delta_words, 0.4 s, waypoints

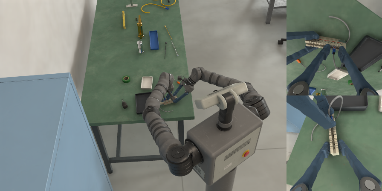R 39 1735 1528, -68 70 -22, -30 0 95, 23. L -26 1694 1503, -7 97 24, -95 0 -30, 24. Camera 1758, -8 74 67, 99 10 0

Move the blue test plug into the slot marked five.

R right 0 L left 3 down 4 away 7 tipaway 0
